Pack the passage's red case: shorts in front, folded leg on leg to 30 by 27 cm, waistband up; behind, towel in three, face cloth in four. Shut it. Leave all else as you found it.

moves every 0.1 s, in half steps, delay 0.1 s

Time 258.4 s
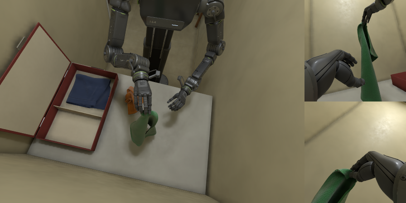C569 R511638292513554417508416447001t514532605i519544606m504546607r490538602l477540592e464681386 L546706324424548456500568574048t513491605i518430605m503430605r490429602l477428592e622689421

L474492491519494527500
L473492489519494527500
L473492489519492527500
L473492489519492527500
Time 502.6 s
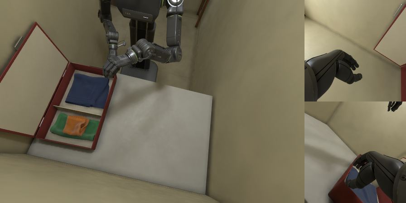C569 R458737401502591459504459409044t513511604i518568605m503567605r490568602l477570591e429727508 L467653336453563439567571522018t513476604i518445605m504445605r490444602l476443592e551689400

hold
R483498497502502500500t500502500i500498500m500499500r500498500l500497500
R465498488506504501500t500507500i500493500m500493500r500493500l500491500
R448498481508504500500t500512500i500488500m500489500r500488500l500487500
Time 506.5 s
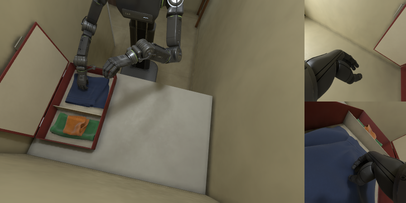C569 R405766375501600505488505401017t513524604i518554605m503554606r490555602l477557591e407721471 L467653336453563439567571522018t513476604i518445605m504445605r490444602l476443592e551689400

R500502502
R500502502
hold
hold
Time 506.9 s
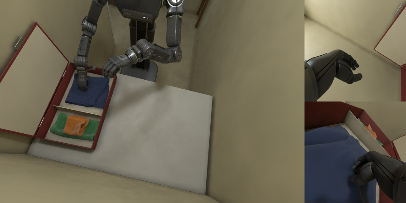C569 R405767375501600505488505401017t513524604i518554605m503554606r490555602l477557591e407721471 L467653336453563439567571522018t513476604i518445605m504445605r490444602l476443592e551689400

R502500502
R502502502
hold
hold
R500500502
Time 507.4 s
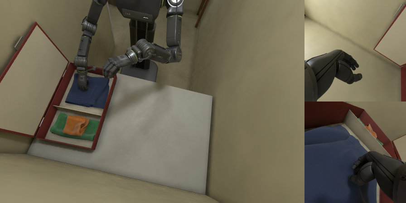C569 R405767375500600505488505401017t513524604i518554605m503554606r490555602l477557591e407721471 L467653336453563439567571522018t513476604i518445605m504445605r490444602l476443592e551689400

R500500502
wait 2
R503500504
R501500508
R502500510
R502500512
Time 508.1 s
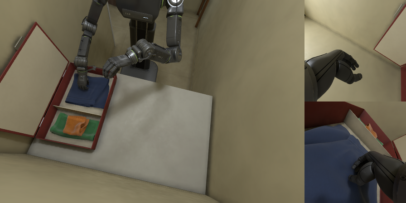C569 R405768375500600505488505401017t513524604i518555605m503554606r490555602l477557591e407721471 L467653336453563439567571522018t513476604i518445605m504445605r490444602l476443592e551689400

R502500512
R503500514m500500499
R503498514
R503498514
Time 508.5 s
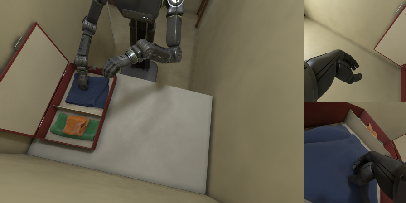C569 R406768377500600505488505401017t513525604i518555605m503554605r490555602l477557591e407721473 L467653336453563439567571522018t513476604i518445605m504445605r490444602l476443592e551689400

R502500512
R502500512i500499500
R504500509m500500501
Rt500499501
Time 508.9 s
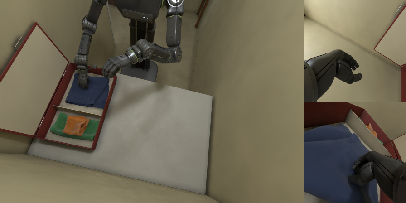C569 R406768379500600505488505401017t513525604i518555605m503554605r490555602l477557591e407721475 L467653336453563439567571522018t513476604i518445605m504445605r490444602l476443592e551689400

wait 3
Ri500499500
Rt500499500
Ri500498500
R501500504
R501500506
R502498510
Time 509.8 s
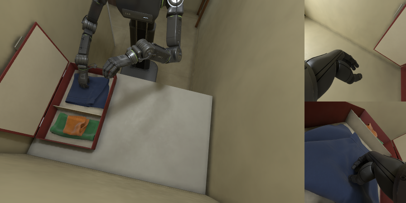C569 R406768379500600505488505401017t513525605i518554606m503554605r490555602l477557591e407721475 L467653336453563439567571522018t513476604i518445605m504445605r490444602l476443592e551689400

R502498512t500498499m500500499
R502500512
R502500512
R502498512t499498500
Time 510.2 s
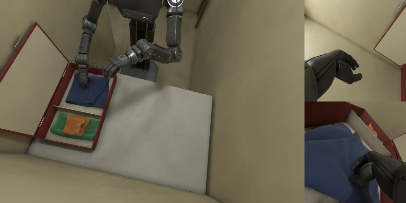C569 R406768380500600505488505401017t513525604i518554606m503554605r490555602l477557591e406721477 L467653336453563439567571522018t513476604i518445605m504445605r490444602l476443592e551689400

R502498512i500500499
R502500512t500501500i500497499r500496500l500495500
R502500510t501505499i500495499m500499500r500494500l500493500
Rt501510498i500493499m500498500
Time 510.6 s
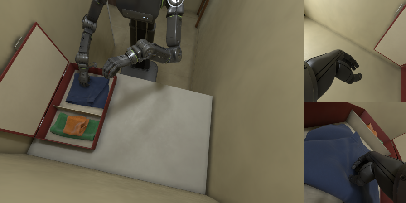C569 R406768382501600505488505401016t512525603i518553605m503555605r490554602l477556592e406722478 L467653336453563439567571522018t513476604i518445605m504445605r490444602l476443592e551689400

hold
Rt500504499r500498500
Rt500499501m500498500r500497500l500498500
Rt500496501i500501500m500499500
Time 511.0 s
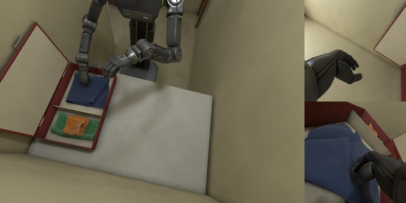C569 R406768383500600505488505401003t513534602i518547604m503553605r490549602l477550591e406722479 L467653336453563439567571522018t513476604i518445605m504445605r490444602l476443592e551689400

Rt500496502i500501501l500498500
Rt500496501r500499500
R502492502t500496501i500501501
R502484500r500499500l500499500
R502472498
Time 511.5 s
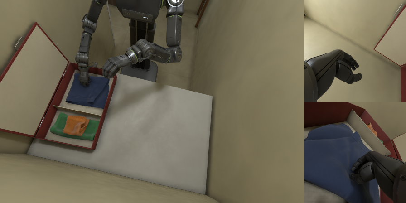C569 R406768383500600505488505401007t513530603i518547605m503552605r490546602l476548591e406722479 L467653336453563439567571522018t513476604i518445605m504445605r490444602l476443592e551689400

R502464498
R504460497
R504460497t500497501i500506500m500502501r500510500l500508500
R504468497
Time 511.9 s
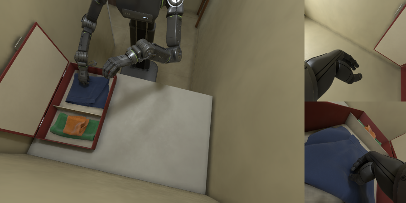C569 R406763382500600505488505401010t513528604i518548605m503552605r490545602l476547591e405721478 L467653336453563439567571522018t513476604i518445605m504445605r490444602l476443592e551689400

Ri500505500
Rm500501500l501504500
hold
hold
